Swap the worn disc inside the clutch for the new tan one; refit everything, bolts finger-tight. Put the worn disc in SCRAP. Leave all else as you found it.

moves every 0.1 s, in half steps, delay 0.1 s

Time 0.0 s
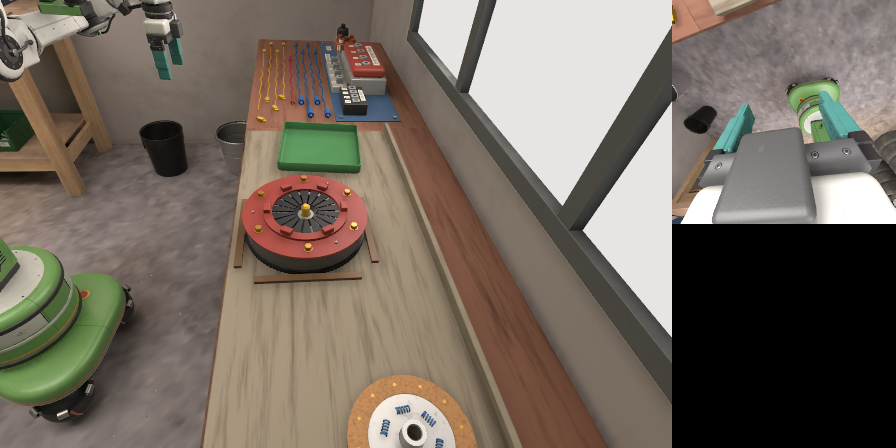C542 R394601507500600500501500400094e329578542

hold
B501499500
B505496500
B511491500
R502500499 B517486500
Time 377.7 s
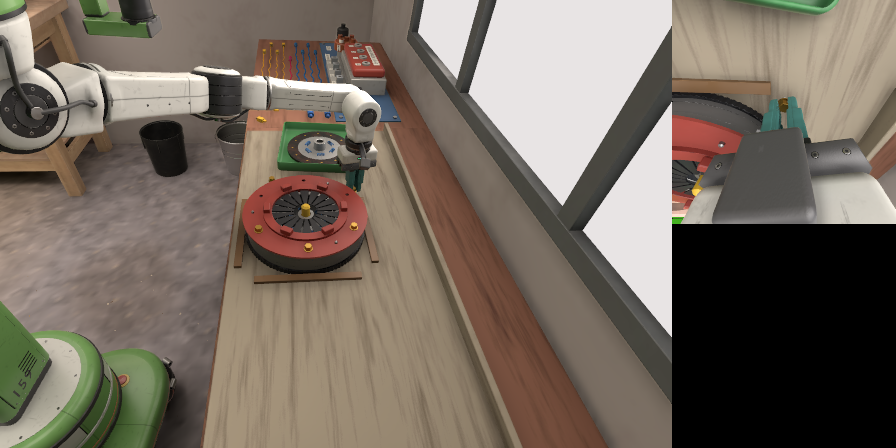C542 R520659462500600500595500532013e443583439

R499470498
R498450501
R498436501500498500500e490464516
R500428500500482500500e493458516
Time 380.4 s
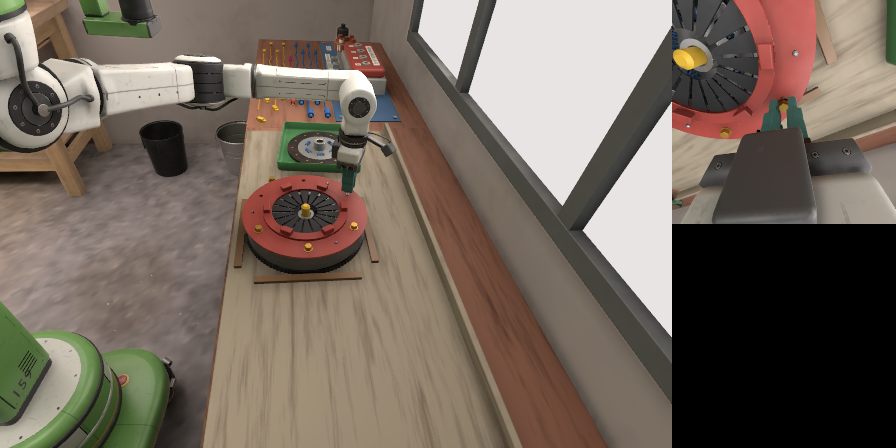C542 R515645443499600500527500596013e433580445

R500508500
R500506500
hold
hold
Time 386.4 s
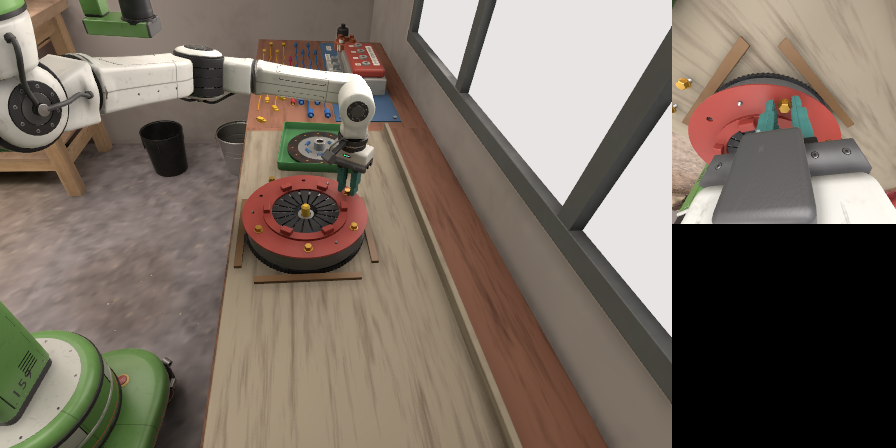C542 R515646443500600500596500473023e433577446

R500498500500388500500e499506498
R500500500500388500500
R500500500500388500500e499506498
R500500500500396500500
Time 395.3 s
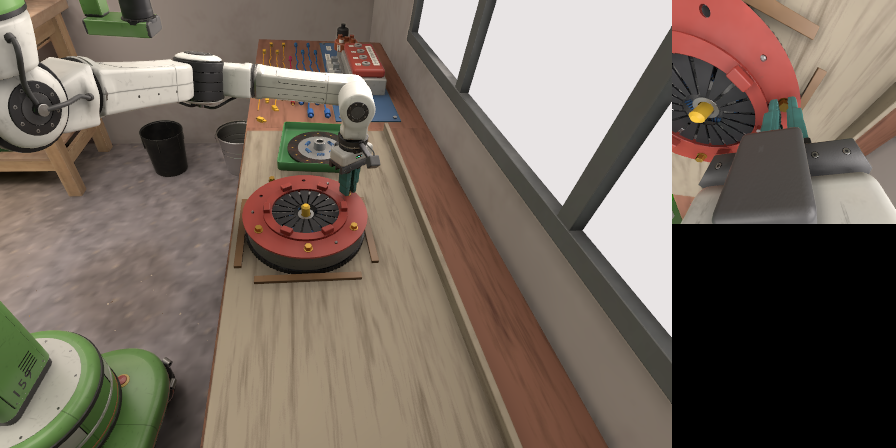C542 R515646443500600500592500540013e433578446

R501498502500612500500e503484503
R501498502500612500500
R501498502500612500500
R501498502500612500500e501490502
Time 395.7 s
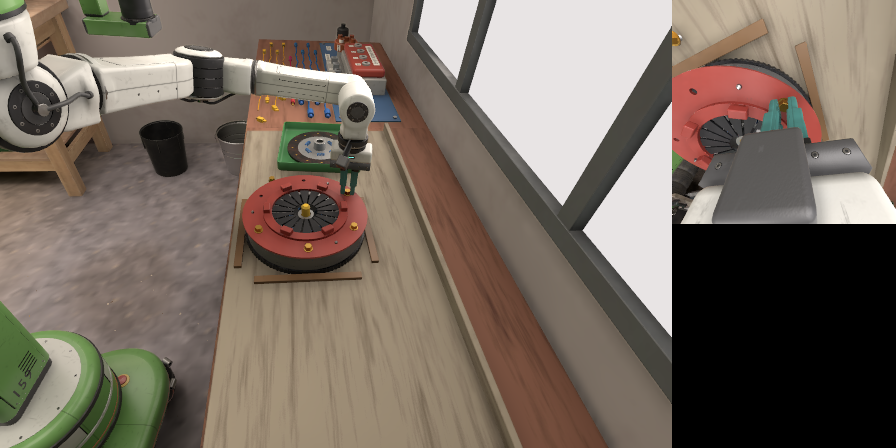C542 R515646443500600500593500462013e433577446

R501500502500612500500
R501500502500612500500
R501500502500612500500e501490502
R501500502500612500500
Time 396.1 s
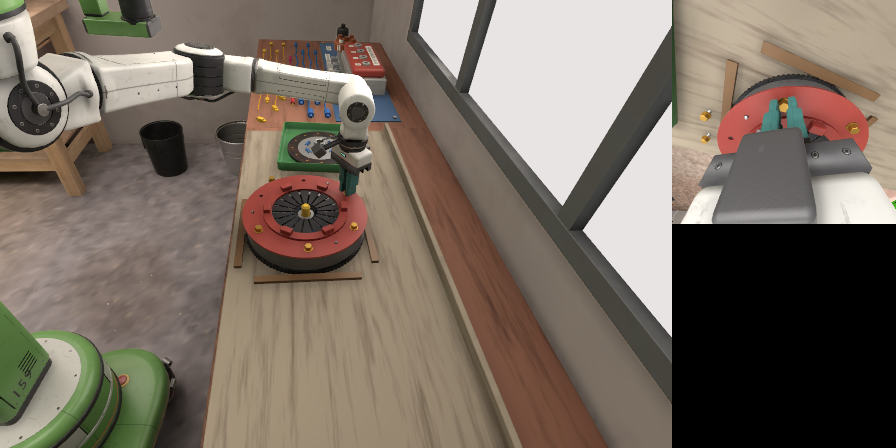C542 R515646443500600500546500411013e433575447

R501500502500612500500
R501500502500612500500e501488502
R501500502500612500500
R501500502500612500500
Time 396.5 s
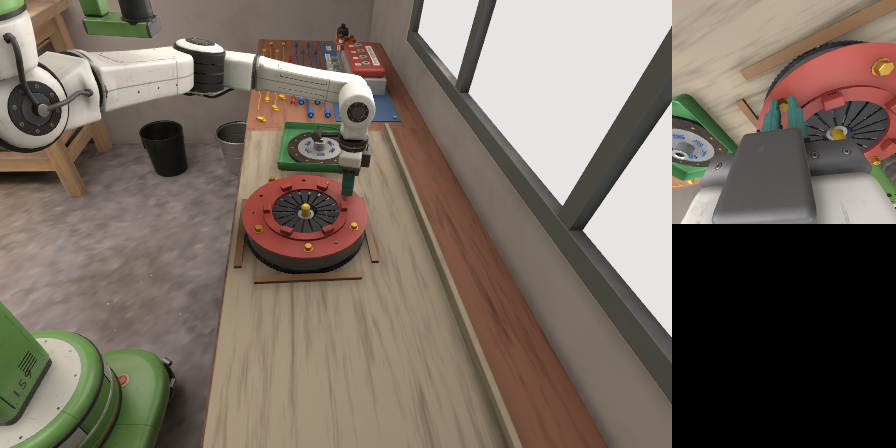C542 R515646443499600500468500405013e434573447

R501500502499612498500e498494501
R501500502499612498500
R501500502502612499500
R501500502502612499500e498494501
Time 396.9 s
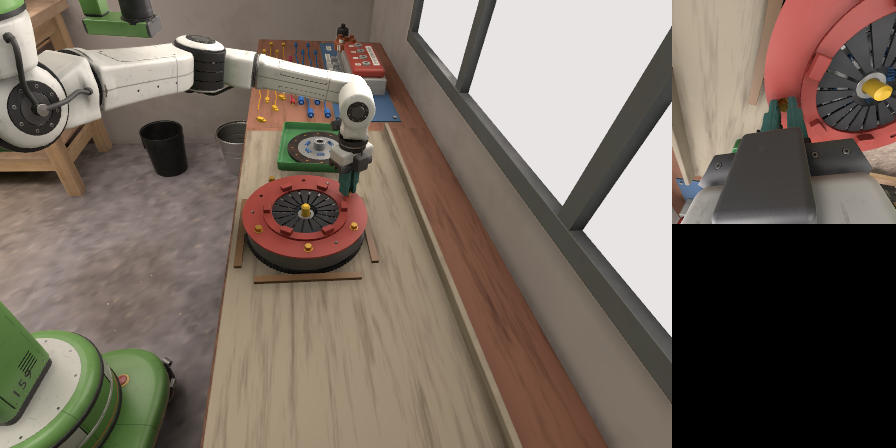C542 R515646443500600500406500467013e434572447

R501500502502612499500
R501500502500612500500
R501498502500612500500e503494500
R501498502499612498500
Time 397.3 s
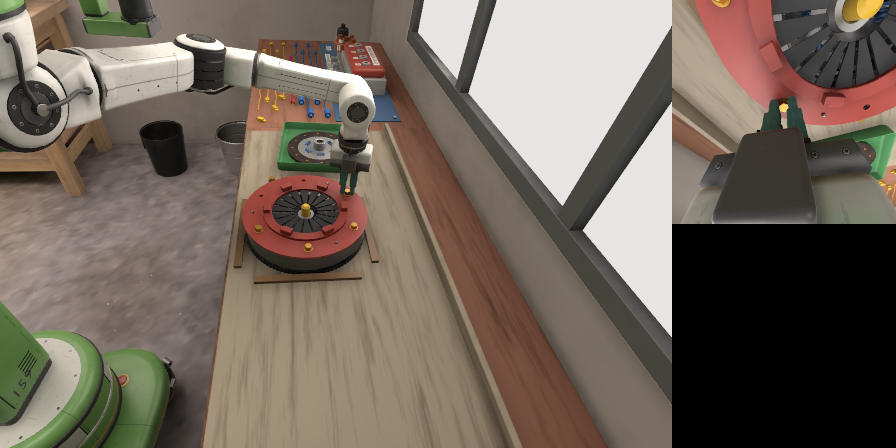C542 R515646443499600500407499536013e434571447

R501498502499612498500e501492502
R501498502500612500500
R501498502502606499510
R500498500502568499500
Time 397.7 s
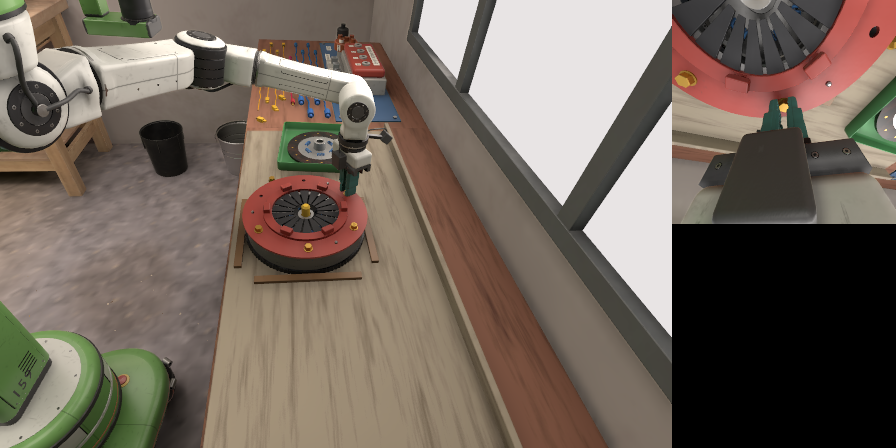C542 R515646443500600500460500592013e434570447

hold
R501498502500504500500
hold
R500500500
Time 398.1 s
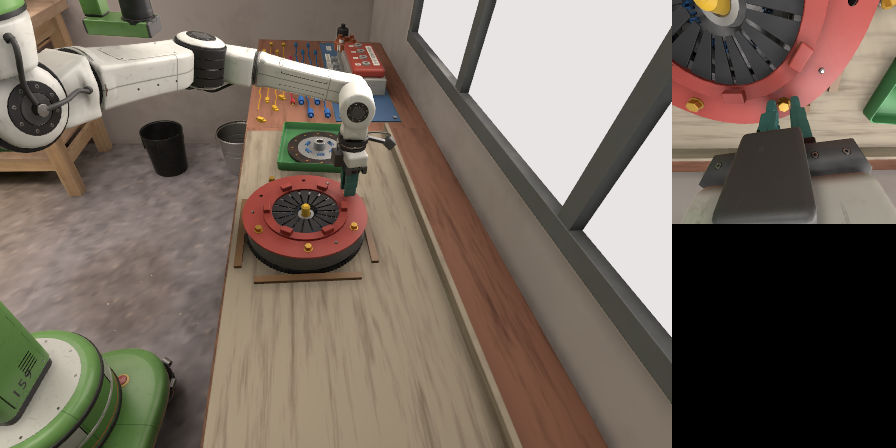C542 R515646443500600500471500596023e435571447

R499500498500492500500
R499500498500456500500e496496501
R500500500500416500500
R498500501500396500500e500502500
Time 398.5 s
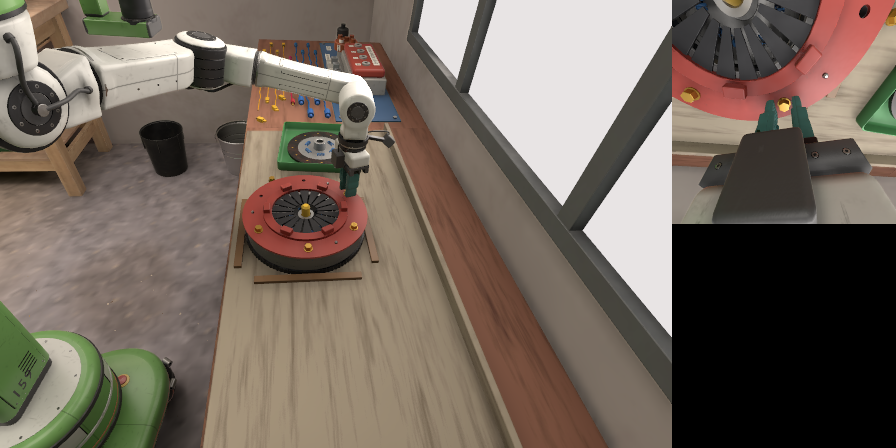C542 R515646443500600500436500577023e434570447

R500500500500392500500
R500498500502392499500e498498501
R499498498500390500500
R499498498500390500500
